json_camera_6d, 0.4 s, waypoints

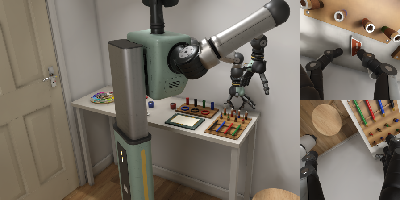R 537 -64 1463, 6 92 38, -47 -31 82, 126, tips 0 -75 145, 23 74 147, 0 74 147, -23 74 147. L 543 44 1794, 11 91 39, -94 -4 35, 27, tips 0 23 145, 23 -102 129, 0 -22 146, -23 -102 129. Base. Camera 797, -6 -92 -38
{"right": {"position": [0.537, -0.064, 1.463], "rotation": [-0.879, 0.230, -0.418, -0.473, -0.310, 0.825], "gripper": 0.126, "thumb": [0.000, -0.075, 0.145], "index": [0.023, 0.074, 0.147], "middle": [0.000, 0.074, 0.147], "ring": [-0.023, 0.074, 0.147]}, "left": {"position": [0.543, 0.044, 1.794], "rotation": [-0.330, 0.406, -0.852, -0.938, -0.037, 0.345], "gripper": 0.027, "thumb": [0.000, 0.023, 0.145], "index": [0.023, -0.102, 0.129], "middle": [0.000, -0.022, 0.146], "ring": [-0.023, -0.102, 0.129]}, "base": [0.000, 0.000, 0.000]}

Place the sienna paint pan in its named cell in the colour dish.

{"right": {"position": [0.537, -0.064, 1.464], "rotation": [-0.879, 0.230, -0.418, -0.473, -0.310, 0.825], "gripper": 0.126, "thumb": [0.000, -0.075, 0.145], "index": [0.023, 0.074, 0.147], "middle": [0.000, 0.074, 0.147], "ring": [-0.023, 0.074, 0.147]}, "left": {"position": [0.532, 0.044, 1.802], "rotation": [-0.266, 0.366, -0.892, -0.959, -0.012, 0.281], "gripper": 0.032, "thumb": [0.000, 0.027, 0.145], "index": [0.023, -0.102, 0.129], "middle": [0.000, -0.024, 0.146], "ring": [-0.023, -0.103, 0.129]}, "base": [0.000, 0.000, 0.000]}
